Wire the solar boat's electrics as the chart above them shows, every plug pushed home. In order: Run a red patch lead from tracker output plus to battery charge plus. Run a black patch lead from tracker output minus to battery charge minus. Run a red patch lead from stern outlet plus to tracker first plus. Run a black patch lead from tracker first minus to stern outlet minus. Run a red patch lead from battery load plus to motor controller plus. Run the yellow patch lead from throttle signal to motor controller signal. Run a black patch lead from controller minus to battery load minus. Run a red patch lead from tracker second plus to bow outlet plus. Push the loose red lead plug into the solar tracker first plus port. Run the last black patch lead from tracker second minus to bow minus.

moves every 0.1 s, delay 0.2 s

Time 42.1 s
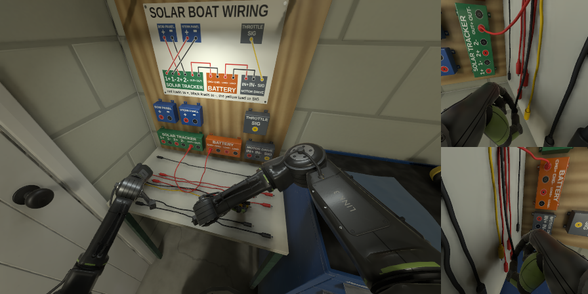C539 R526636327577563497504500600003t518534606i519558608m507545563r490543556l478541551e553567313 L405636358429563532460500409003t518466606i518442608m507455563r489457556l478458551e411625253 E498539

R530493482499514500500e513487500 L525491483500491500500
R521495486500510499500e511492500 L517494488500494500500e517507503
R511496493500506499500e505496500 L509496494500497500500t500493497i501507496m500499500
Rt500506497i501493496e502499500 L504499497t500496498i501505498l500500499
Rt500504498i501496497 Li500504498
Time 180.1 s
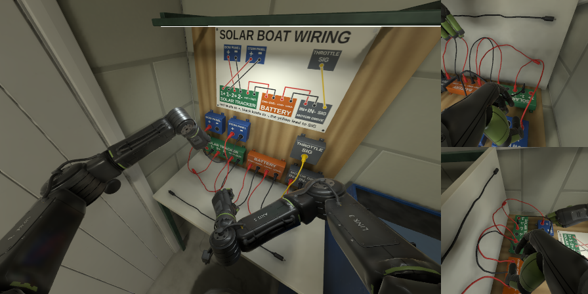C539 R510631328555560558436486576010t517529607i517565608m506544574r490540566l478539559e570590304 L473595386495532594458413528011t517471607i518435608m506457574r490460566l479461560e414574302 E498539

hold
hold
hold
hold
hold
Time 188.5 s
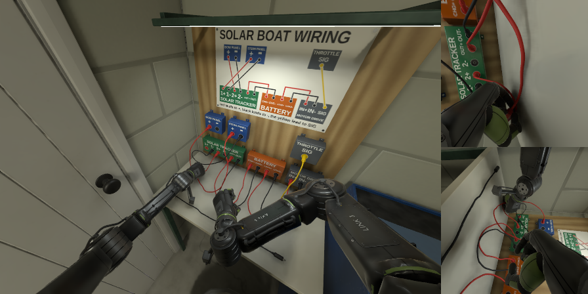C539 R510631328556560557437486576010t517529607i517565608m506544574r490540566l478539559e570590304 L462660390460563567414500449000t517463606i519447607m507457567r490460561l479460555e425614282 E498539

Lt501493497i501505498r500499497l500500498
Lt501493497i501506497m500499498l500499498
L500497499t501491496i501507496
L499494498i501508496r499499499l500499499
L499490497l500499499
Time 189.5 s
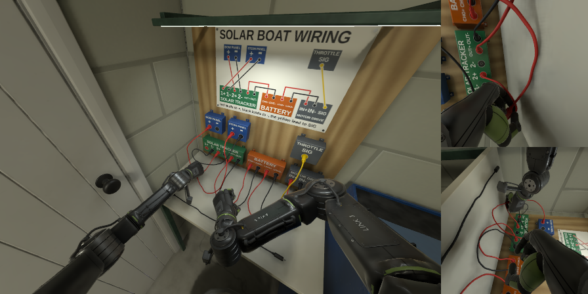C539 R510631328556560557437486576010t517529607i517565608m506544574r490540566l478539559e570590304 L461655387463563568412500452000t517462606i519448607m507455563r490457556l478458550e420614280 E498539

L501498489500505500500t501494497i501505497r499500500
L500500494t501493497i501506497
Lt501493496i501507496
Lt501492496i501508496
Lt502491495i502509495
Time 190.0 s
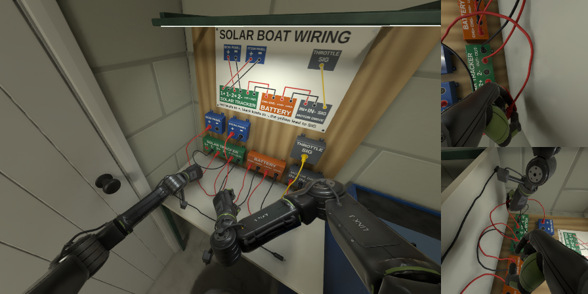C539 R510631328556560557437486576010t517529607i517565608m506544574r490540566l478539559e570590304 L462653381469563571409500460000t517462606i519448607m507455563r490457556l478458551e412613276 E498539

hold
L500501500t502492496i502508496m500500501
L502503502t501496497i501503498m500502503r501502503l501502502
L502503502t501500499i500497500m500501506r500501505l501502506
L501501501t500501500i499495500m500501510r500502506l501502507
Lt500501501i499495501m499499509
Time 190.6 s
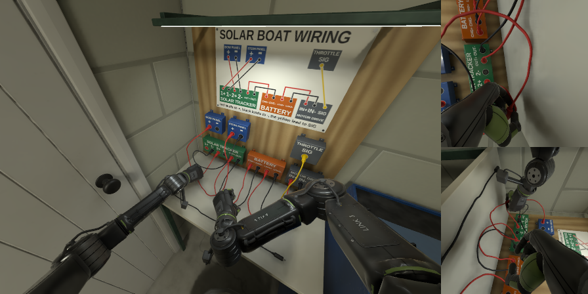C539 R510631328556560557437486576010t517529607i517565608m506544574r490540566l478539559e570590304 L462654382469563571409500459000t517462606i519448607m507457564r490458558l478460552e413613277 E498539

Lt500501501m499499508r500500502l500500503
Lm499498506r500500502
Li500502498m500499506r500500502
Li500504497r500500502
Lm500499505r500500502
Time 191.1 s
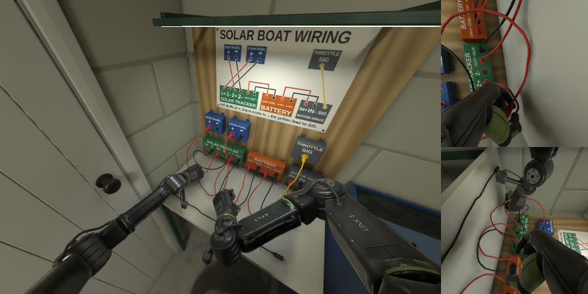C539 R511631328556560557437486576010t517529607i517565608m506544574r490540566l478539559e571590304 L462654382469563571408500460000t517463607i518439610m506457573r490459564l478461559e413613277 E498539

Li501506496
L501498500i501507495
Lm500498504
Li502508494
hold
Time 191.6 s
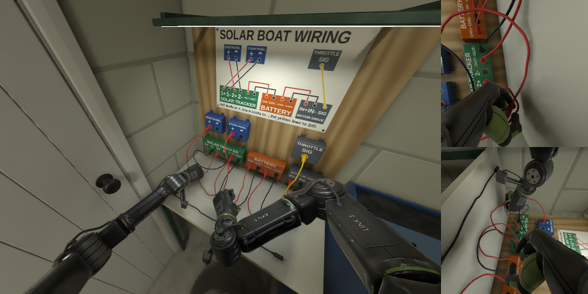C539 R511631328556560557437486576010t517529607i517565608m506544574r490540566l478539559e571590304 L462654382469563571408500460000t518463607i518439610m506457574r490459566l478461559e413613277 E498539

Li502508494
Li501508494
Li501508493
Lm499498505
hold
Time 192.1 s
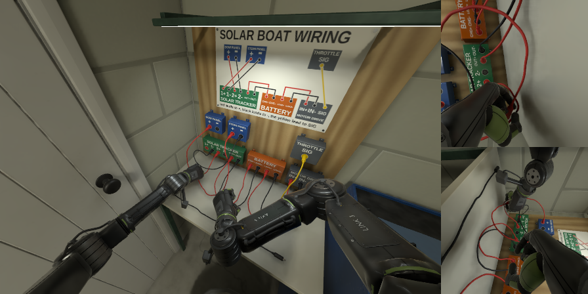C539 R511631328556560557437486576010t517529607i517565608m506544574r490540566l478539559e571590304 L462654382469563571408500460000t518463607i518442609m506457573r490459566l478461559e414613277 E498539

L501497494m499498506
L503495487i502508493
L502495479500502500500m500497507
L500497473500505500500
L496500470500508500500
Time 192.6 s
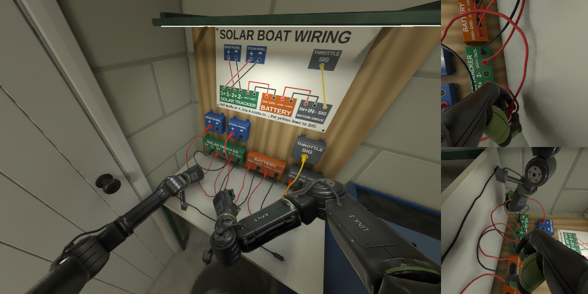C539 R511631328556560557437486576010t517529607i517565608m506544574r490540566l478539559e570590304 L463653378469563571408500460000t518463607i518443608m506457573r490459566l478461559e412614276 E498539

L494503470500510500500
L493507473500509500500m500497507
L494510478500508500500
L497513486500505500500m500498508
L500513494500502500500t500503500i501505493
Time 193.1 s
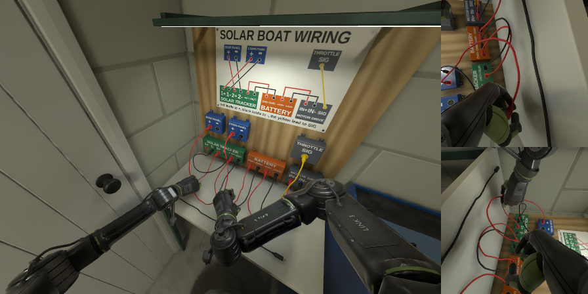C539 R511631328556560557437486576010t517529607i517565608m506544574r490540566l478539559e571590304 L461655364480563575403500475000t518463607i519443608m506457573r490459566l478461559e400612267 E498539

L501508498t499514500i498493494
L501502499t498518500i497485494
Lt498515500i497485493
Lt499508500i498488502m500500497
Li498494504m500501494
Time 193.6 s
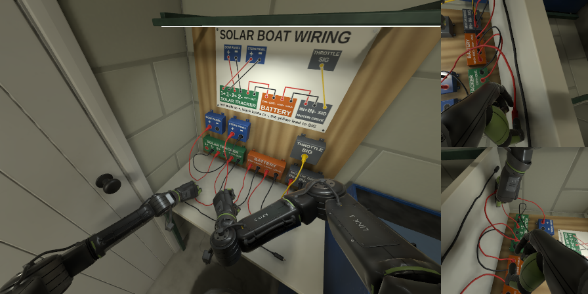C539 R511631328556560557437486576010t517529607i517565608m506544574r490540566l478539559e571590304 L461660361483563576402500478019t516477607i518433603m506455580r490459566l478461559e398612265 E498539

Li499498505
Lm500501497
Lt500501499
hold
hold
